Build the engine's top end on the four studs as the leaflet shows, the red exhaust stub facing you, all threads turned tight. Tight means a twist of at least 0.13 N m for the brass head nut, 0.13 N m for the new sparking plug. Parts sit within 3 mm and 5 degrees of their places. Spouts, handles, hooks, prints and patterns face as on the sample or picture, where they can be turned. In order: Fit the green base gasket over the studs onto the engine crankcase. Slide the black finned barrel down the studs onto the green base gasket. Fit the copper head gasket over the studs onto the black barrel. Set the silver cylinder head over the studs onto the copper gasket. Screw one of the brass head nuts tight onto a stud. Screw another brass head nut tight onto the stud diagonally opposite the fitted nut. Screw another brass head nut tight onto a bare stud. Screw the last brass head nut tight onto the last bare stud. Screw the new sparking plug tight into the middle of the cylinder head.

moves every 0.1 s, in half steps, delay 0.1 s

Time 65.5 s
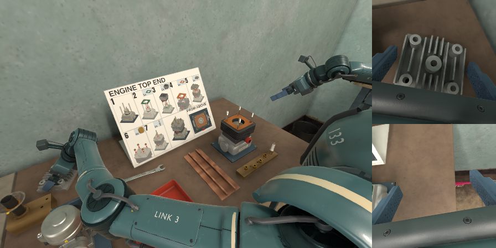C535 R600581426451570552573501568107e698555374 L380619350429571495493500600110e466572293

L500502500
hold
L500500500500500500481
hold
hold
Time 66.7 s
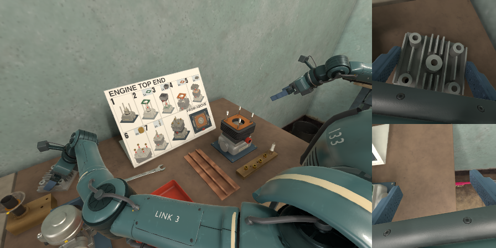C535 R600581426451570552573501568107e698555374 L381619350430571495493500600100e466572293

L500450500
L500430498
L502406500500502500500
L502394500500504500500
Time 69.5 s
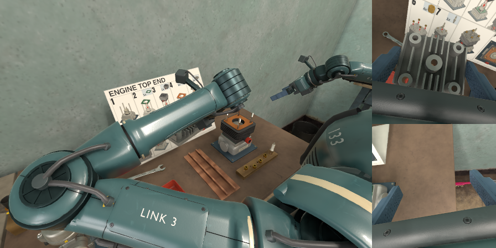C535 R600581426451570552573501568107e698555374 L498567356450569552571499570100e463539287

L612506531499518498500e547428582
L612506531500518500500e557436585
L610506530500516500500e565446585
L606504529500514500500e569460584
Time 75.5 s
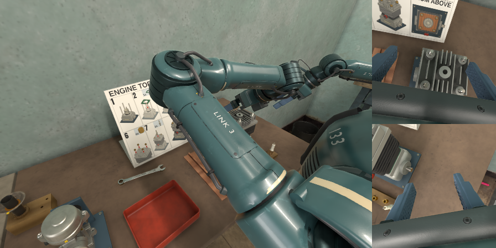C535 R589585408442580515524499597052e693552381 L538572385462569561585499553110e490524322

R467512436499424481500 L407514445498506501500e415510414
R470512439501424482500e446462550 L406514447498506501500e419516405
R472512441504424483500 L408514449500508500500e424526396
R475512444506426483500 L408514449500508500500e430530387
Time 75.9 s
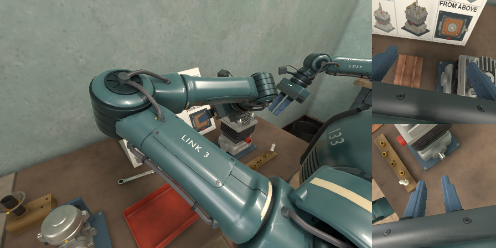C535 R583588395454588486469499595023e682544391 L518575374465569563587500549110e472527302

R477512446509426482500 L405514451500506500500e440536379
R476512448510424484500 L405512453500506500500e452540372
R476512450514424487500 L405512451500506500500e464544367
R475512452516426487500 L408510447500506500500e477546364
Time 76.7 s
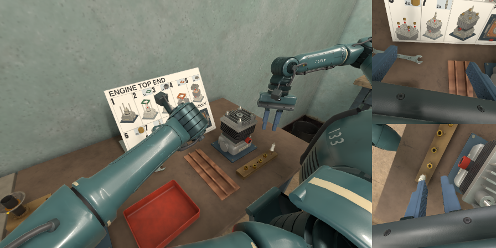C535 R573592376495597478403500523023e652534404 L482580353470570565591501541110e462543254

R467512450518426501500 L464506464500502500500
R465514450518426503500 L479504478
R462518447517428506500e413488494 L490500489
R463524449514430508500e418490489
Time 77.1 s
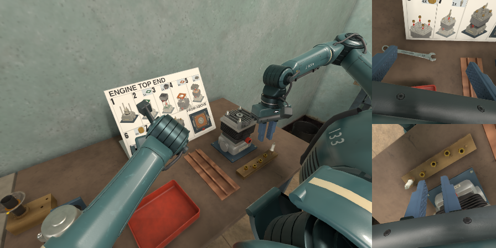C535 R566595365503600492405500469023e632531405 L475581346471570565592501539110e465549240

R471536461513440507500e434504493 L500500500
R481546477509454506500
R490542489505476505500
R499530498501492502500
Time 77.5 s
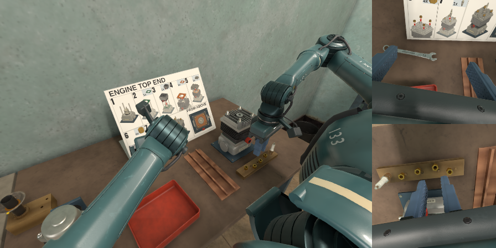C535 R560604358500600502425501434023e617532404 L475581346471570565592501540110e465549239

R500516498
hold
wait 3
R500498502
hold
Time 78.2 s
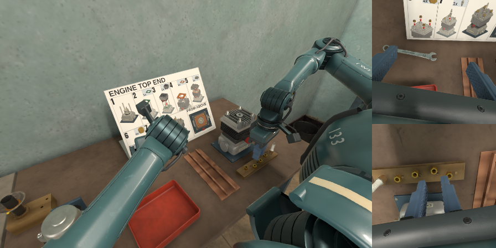C535 R560606358499600501425500433023e616534404 L475581346471570565592501540110e465549239

hold
hold
R500508500
R500518500
R500534498
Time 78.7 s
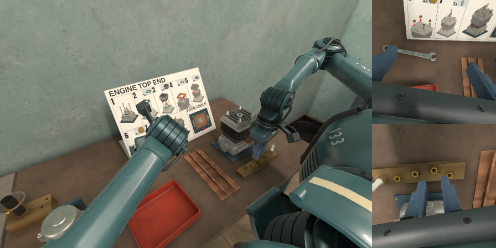C535 R560607358499600501425500434023e616534404 L475581346471570565592501540110e465549239

R500546498
R500548498
R500544500
R500534500
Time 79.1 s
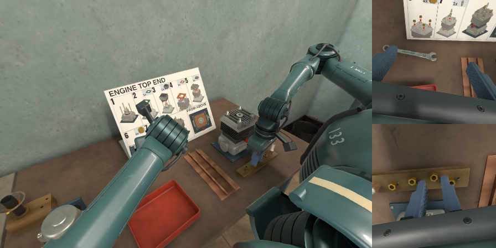C535 R560616358500600501425501434023e614540405 L475581346471570565592501540110e465549239

R500522500
R500510500
hold
hold
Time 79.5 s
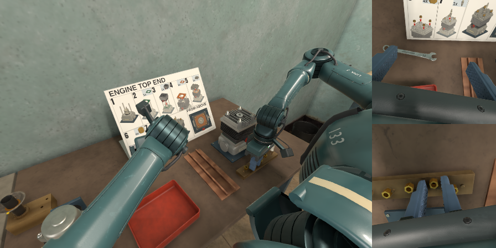C535 R560620358499600501425500434023e613542405 L475581346471570565592501540110e465549239

R500500500500500500486
hold
hold
hold
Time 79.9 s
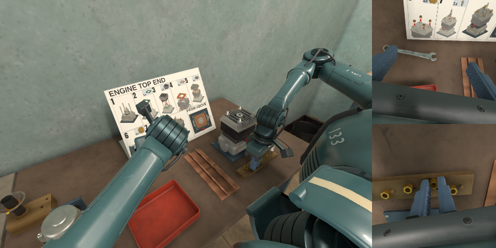C535 R560620357499600501425500433012e613542405 L475581346471570565592501540110e465549239

hold
R503500503500500500496
hold
hold
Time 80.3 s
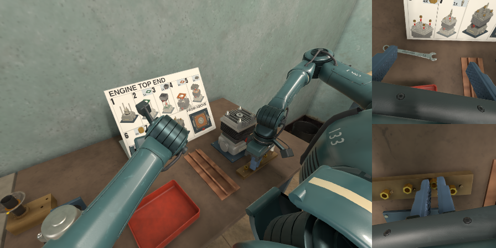C535 R560620357499600501426499433011e613542405 L475581346471570565592501540110e465549239

R503492503
R503480503
R502458500500494500500e509472496
R500440500500486500500e510460492
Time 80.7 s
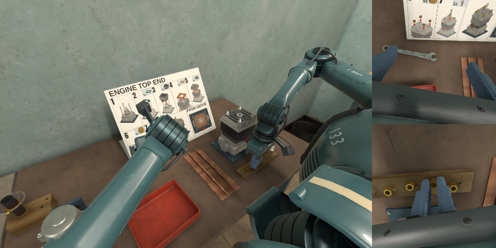C535 R561617358499600501426500433011e614541405 L475581346471570565592501540110e465549239

R498420500500474500500
R498408501500464500500
R494402509500456500500
R487402517500450498500
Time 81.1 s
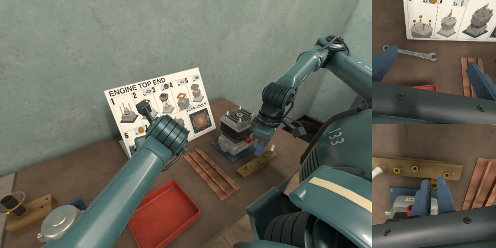C535 R560597358498600501445500417011e619530404 L475581346471570565592501540110e465549239

R476410535500448498500
R466422551500448500500e507484496
R458440566500450500500e501490496
R457452571500456500500
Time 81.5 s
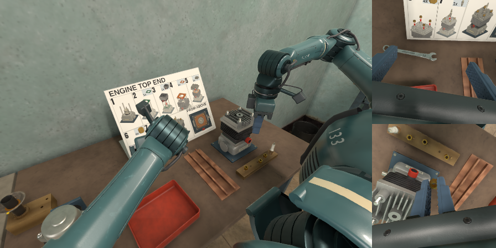C535 R555581366499600501475501403011e620527403 L475581346471570565592501540110e465549239

R460464566500466500500
R466472553502474500500
R479492532502486500500
R490506514
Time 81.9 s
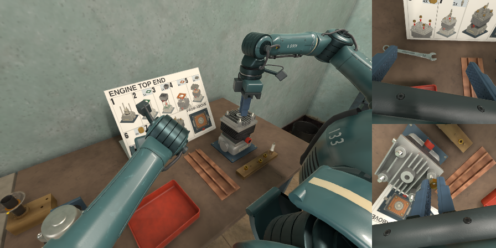C535 R547574379499600501498501400011e618528402 L475581346471570565592501540110e465549239

R497510503
hold
hold
hold
R502508500
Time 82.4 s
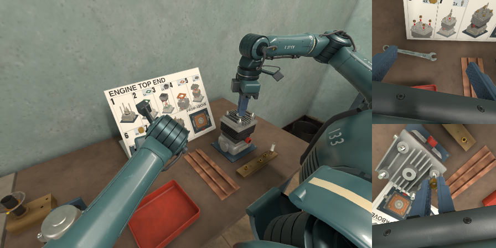C535 R546576379499600501498501400011e618528403 L475581346471570565592501540110e465549239

R502516500
R502518500
R500516500
R500514500
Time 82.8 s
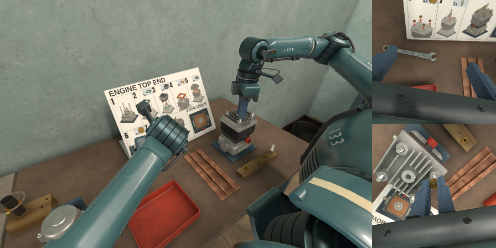C535 R547578379499600501498501400011e618529403 L475581346471570565592501540110e465549239

R500512500
hold
hold
hold
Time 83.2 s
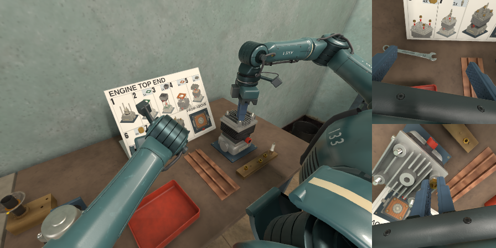C535 R547580379499600501498501400011e618531404 L475581346471570565592501540110e465549239

R500504500
R500506500500506500500
R500506500500544500500
R500502500500586500500e503480495
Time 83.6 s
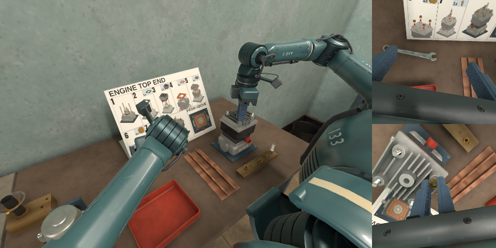C535 R547581379499600501486501401011e618531404 L475581346471570565592501540110e465549239

R500500500500608500500
R500500500500610500500
R500500500500610500500e502478490
R500500500500612500500
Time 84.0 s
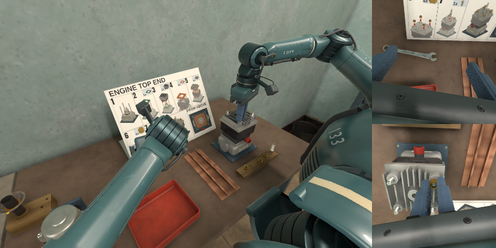C535 R547581379499600501420500440011e618526402 L475581346471570565592501540110e465549239

R500500500500612500500
R500500500500610500500e501474490
R500500500500610500500
R500500500500612500500
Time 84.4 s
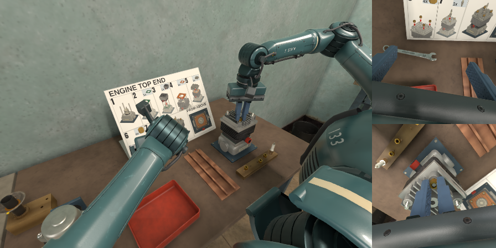C535 R547582379499600501401499516011e619521400 L475581346471570565592501540110e465549239

R500500500500612500500e500474485
R500500500500612500500
R500500500500612500500
R500500500500610500500e498472483
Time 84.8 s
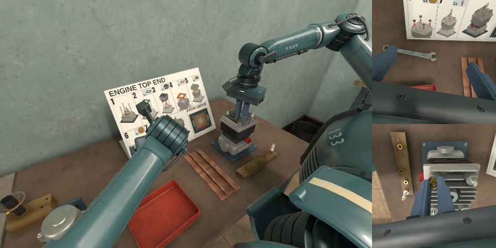C535 R547582379499600501435499576011e619517398 L475581346471570565592501540110e465549239

R500500500500610500500
R500500500500612500500
R500500500500612500500e498468477
R500500500500612500500
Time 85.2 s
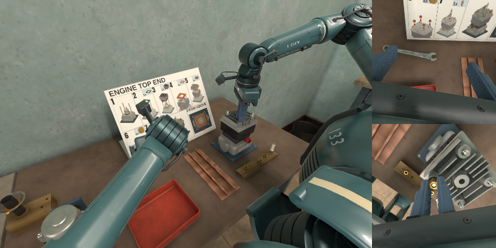C535 R547582379499600501520499598011e619509393 L475581346471570565592501540110e465549239

R500500500500610500500
R500500500500610500500
R500500500500612500500e494466467
R500500500500612500500
